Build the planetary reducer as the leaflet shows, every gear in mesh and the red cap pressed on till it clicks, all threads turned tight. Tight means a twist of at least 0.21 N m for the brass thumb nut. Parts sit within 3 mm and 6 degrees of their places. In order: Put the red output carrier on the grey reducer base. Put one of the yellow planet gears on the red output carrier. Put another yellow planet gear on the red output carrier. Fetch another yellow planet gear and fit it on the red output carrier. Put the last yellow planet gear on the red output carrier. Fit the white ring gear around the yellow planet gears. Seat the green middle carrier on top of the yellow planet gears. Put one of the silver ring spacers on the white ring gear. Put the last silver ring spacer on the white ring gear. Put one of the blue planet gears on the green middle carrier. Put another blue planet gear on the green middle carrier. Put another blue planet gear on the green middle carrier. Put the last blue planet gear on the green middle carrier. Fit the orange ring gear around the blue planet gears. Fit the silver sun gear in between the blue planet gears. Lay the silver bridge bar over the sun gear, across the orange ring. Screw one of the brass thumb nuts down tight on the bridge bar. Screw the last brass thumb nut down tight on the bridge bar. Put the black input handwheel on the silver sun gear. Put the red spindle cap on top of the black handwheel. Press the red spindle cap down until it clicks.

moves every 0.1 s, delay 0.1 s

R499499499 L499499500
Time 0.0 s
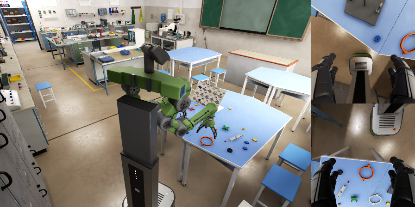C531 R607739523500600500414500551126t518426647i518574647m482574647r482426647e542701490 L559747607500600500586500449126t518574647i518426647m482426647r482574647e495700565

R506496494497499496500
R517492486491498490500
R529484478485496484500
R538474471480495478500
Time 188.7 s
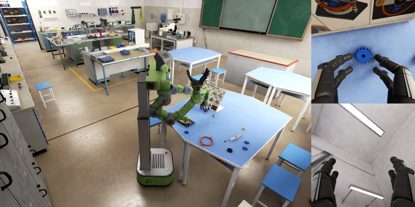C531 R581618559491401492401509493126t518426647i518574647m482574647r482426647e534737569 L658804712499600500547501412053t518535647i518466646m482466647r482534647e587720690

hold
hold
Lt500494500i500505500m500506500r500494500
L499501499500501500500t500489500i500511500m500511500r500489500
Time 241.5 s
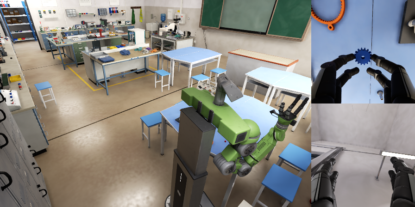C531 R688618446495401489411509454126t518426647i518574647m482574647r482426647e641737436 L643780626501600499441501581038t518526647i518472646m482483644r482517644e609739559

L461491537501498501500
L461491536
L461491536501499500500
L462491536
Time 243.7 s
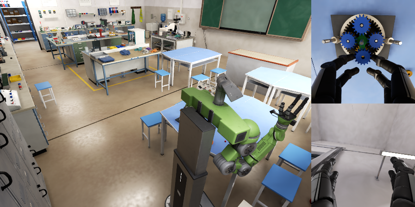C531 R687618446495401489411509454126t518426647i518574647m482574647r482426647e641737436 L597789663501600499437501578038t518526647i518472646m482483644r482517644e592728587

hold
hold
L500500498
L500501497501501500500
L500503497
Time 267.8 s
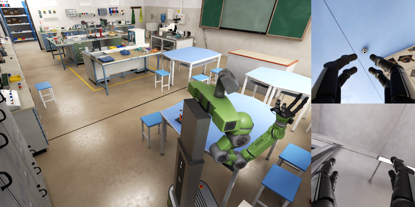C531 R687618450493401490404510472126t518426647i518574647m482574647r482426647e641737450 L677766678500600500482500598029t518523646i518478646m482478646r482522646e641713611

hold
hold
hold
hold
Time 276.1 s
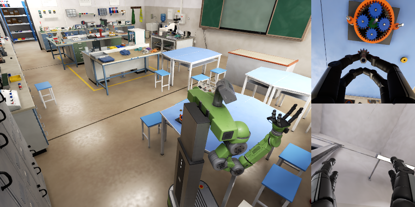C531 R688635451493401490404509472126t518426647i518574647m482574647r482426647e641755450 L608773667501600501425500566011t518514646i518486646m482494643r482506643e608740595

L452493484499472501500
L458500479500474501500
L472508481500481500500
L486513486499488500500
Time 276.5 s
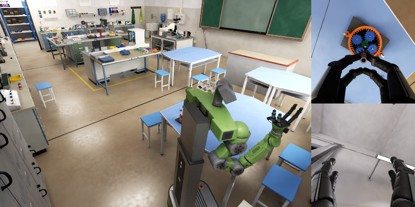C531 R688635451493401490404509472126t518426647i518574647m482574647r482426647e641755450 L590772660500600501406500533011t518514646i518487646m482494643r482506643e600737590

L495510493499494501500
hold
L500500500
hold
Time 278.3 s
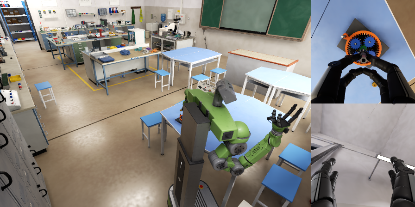C531 R688635451493401490404509472126t518426647i518574647m482574647r482426647e641755450 L588776658500600500403500524011t518514646i518486646m482494643r482506643e599742587

L500505498e500502498
L500504499e500502499
L500501499e500500500
Le500500500
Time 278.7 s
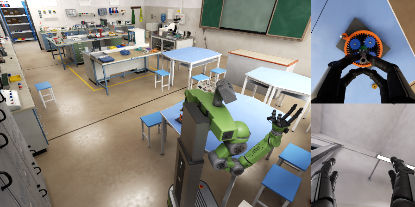C531 R688635451493401490404509472126t518426647i518574647m482574647r482426647e641755450 L588779658500600500403500523011t518514646i518487646m482494643r482506643e599742587

hold
hold
L500506499e500503498
L500514499e500505496
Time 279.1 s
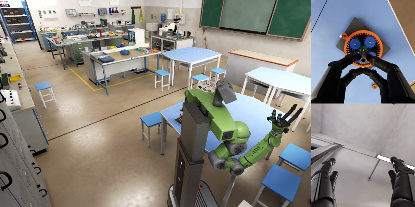C531 R688635451493401490404509472126t518426647i518574647m482574647r482426647e641755450 L588779658500600500403500523011t518514646i518487646m482494643r482506643e599743587

L500518499e500506496
L500517499e500506496
L500513498e500505497
L500508499
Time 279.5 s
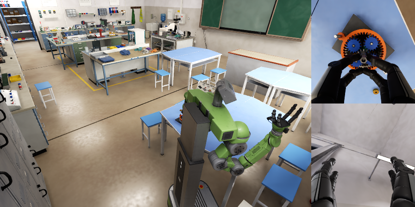C531 R688635451493401490404509472126t518426647i518574647m482574647r482426647e641755450 L588787658500600500403500523011t518514646i518487646m482494643r482506643e600745585

L500504499
L500504499
L500505499
L499504499
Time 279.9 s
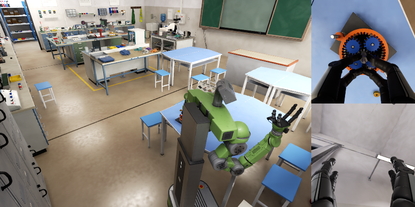C531 R688635451493401490404509472126t518426647i518574647m482574647r482426647e641755450 L588789658500600500403500523010t518513646i518487646m482495643r482505643e600746585

L499502499
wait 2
Lt500493497i500510496m500506497r500494497
Lt500499500i500501500m500501500r500499500
Lt500501500i500499500m500499500r500501500
Lt500501500i500499500m500499500r500501500
Lt500502500i500498500m500498500r500502500
Lt500502500i500497500m500498500r500502500
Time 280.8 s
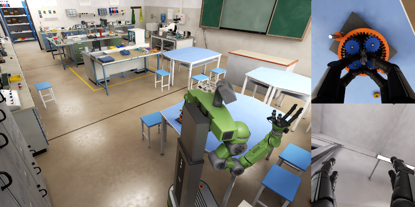C531 R688635451493401490404509472126t518426647i518574647m482574647r482426647e641755450 L588790658500600500403500523015t518516647i518485646m482492644r482507644e600747585

Lt500507499i500492500m500490501r500510501
Lt500505500i500491501m500489502r500511502
Lt500503500i500491501m500490502r500510502
Li500498501m500493502
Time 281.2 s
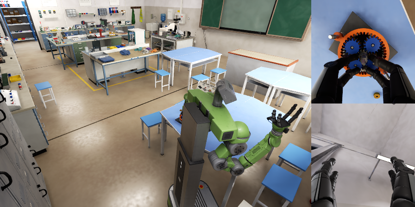C531 R688635451493401490404509472126t518426647i518574647m482574647r482426647e641755450 L588790658500600500403500523026t518521646i518479646m482484645r482516645e600747585

Lm500494501r500504501
Lm500495501r500504501
Lm500495501
Lt500501500r500503501
hold
L500497499t500508501i500494501m500491501r500509501
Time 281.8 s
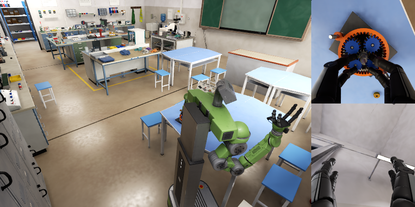C531 R688635451493401490404509472126t518426647i518574647m482574647r482426647e641755450 L588790658500600500403500523027t518521646i518478647m482478646r482521646e600747585

L500492499t500509500i500492500m500490500r500510500
L500485499t500505500i500495500m500493500r500507500
L499478499m500500499r500501500
L500475499t500499500i500501500m500503500r500498500
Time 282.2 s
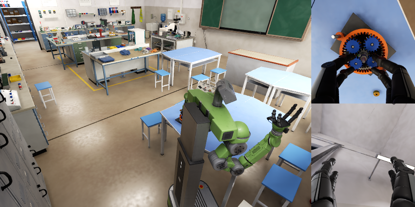C531 R688635451493401490404509472126t518426647i518574647m482574647r482426647e641755450 L588787658500600500403500523041t518529647i518472647m482469647r482530647e600745585

L501473500500501500500t500499500
L509473504500502500500
Re500501500 L521473510500504500500m500501500e507475510
L535479510500506500500
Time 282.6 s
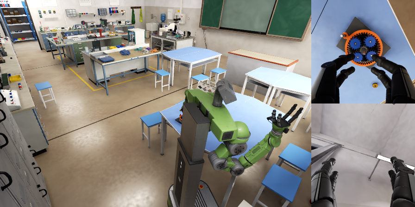C531 R688635451493401490404509472126t518426647i518574647m482574647r482426647e641755450 L590777659500600500403500524039t518528647i518473647m482472647r482528647e600738587

L545486504500507500500
L548496492500507499500
L546502479500508499500
L543507470500509500500
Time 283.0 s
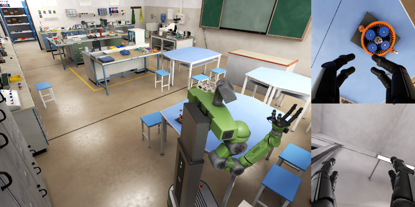C531 R688635451494401490404509472126t518426647i518574647m482574647r482426647e641755450 L607771661500600500406500533039t518528647i518473647m482472647r482528647e606733588

L542508467500509500500
L542509467499509499500
L542510468499510499500
L542510468499510499500
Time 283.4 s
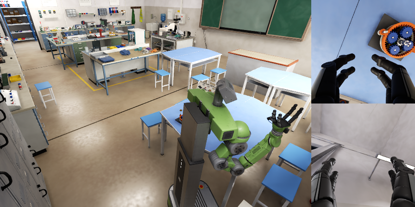C531 R688635451493401490404509472126t518426647i518574647m482574647r482426647e642755450 L625774648499600501411499545039t518528647i518473647m482472647r482528647e612737577

L542510468500510499500
L542510468500510499500
L542509467499511500500
L542509467499511500500
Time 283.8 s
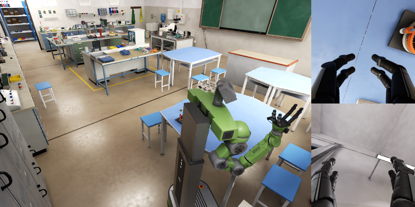C531 R688635451493401490404509472126t518426647i518574647m482574647r482426647e642755450 L643779635500600501418499558039t518528647i518473647m482472647r482528647e616742568

L542509468499510499500
L542510469499510499500
L542509469500510499500
L542509468500510499500
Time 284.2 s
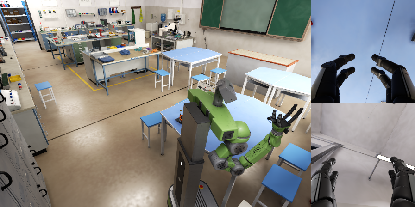C531 R689635451493401490404509472126t518426647i518574647m482574647r482426647e642755450 L662783622499600500428499570039t518528647i518473647m482472647r482528647e619745563

L542509468499510499500
L542509468499509499500
L542509468500508499500
L542509468500508499500
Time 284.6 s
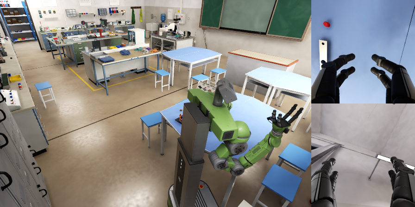C531 R688635451493401490404509472126t518426647i518574647m482574647r482426647e642755450 L680787609499600500439499579039t518528647i518473647m482472647r482528647e625749561

L542509469500508499500
L542509469499507499500
L542508469499506499500
L537507472500505499500
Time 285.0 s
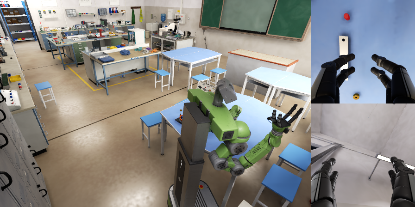C531 R688635451493401490404509472126t518426647i518574647m482574647r482426647e641755450 L698791595499600500448499585039t518528647i518473647m482472647r482528647e634752560

L528505479500504499500
L516503487
L506500495
hold
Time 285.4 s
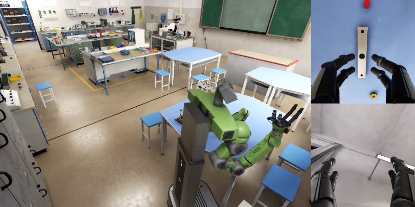C531 R689636451494401490404509472126t518426647i518574647m482574647r482426647e641755450 L710794586499600500453499588039t518528647i518473647m482472647r482528647e642752559

hold
L499500500500500499500
hold
hold
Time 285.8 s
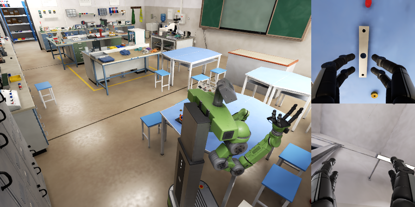C531 R688635451493401490404509472126t518426647i518574647m482574647r482426647e641755450 L711794586500600500453500588039t518528647i518473647m482472647r482528647e642753559

L498513500
L496525499
L496523499
L498513499
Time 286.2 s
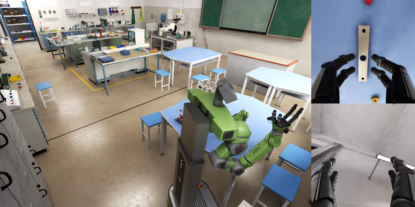C531 R688635451493401490404509472126t518426647i518574647m482574647r482426647e641755450 L710799586500600500453500588039t518528647i518473647m482472647r482528647e641756559

L499508500
L499507500
L499505500
L499504500
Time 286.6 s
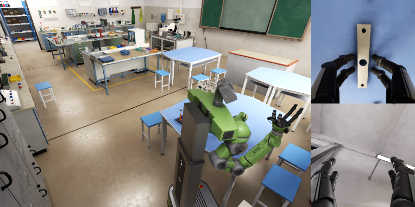C531 R688635451493401490404509472126t518426647i518574647m482574647r482426647e641755450 L710804586500600500453500588039t518528647i518473647m482472647r482528647e640758558

hold
hold
hold
Lt500497500i500503500m500503500r500497500
Lt500492500i500505500m500509500r500491500
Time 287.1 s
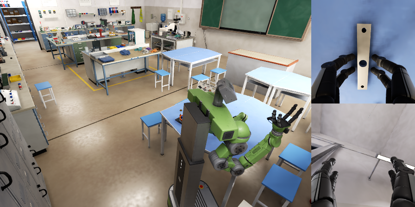C531 R688635451493401490404509472126t518426647i518574647m482574647r482426647e641755450 L710805586500600500453500588039t518528647i518473647m482472647r482528647e640759558

Lt500490500m500510500r500489500
Lt500495500i500505500m500505500r500495500
Lt501500500i500505500m500501500r500496500
Lt500501500i500505500r500500499
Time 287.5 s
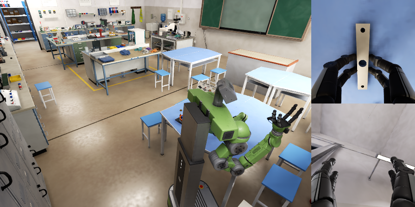C531 R688635451493401490404509472126t518426647i518574647m482574647r482426647e641755450 L710805586500600500453500588026t518520647i518477647m482479647r482520647e640759558

Lt500491497i500511496m500512496r500488496
Lt500482493i500523490m500524490r500476490
L499501500t500476489i500532484m500533483r500466483
Li500531485m500532484r500468484
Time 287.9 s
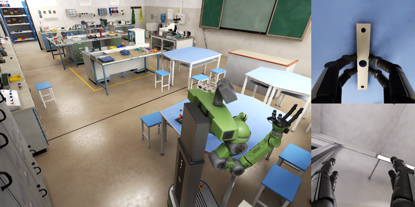C531 R689635451493401490404509472126t518426647i518574647m482574647r482426647e641755450 L710805586500600500453500588022t519518646i518480646m482481646r482519646e640759558

Lt500478490
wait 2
L499494499
L499488500
L497479502500498500500
L491474506500495500500
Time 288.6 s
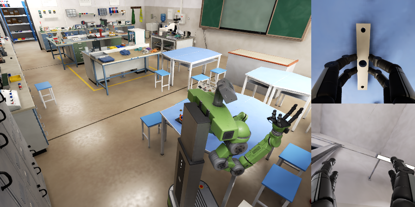C531 R689635451493401490404509472126t518426647i518574647m482574647r482426647e641755450 L710803586500600500453500588022t519518646i518480646m482481646r482518646e640758558

L478475516500492500500
L465480525500489500500
L457484531499486500500
L455486533500484501500
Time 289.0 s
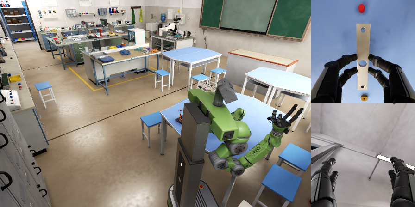C531 R689636451493401490404509472126t518426647i518574647m482574647r482426647e641755450 L702794592501600500444500583022t519518646i518480646m482481646r482518646e635755559

L455488534500482501500
L455489534500481501500
L455489534500481501500
L454488534500480501500
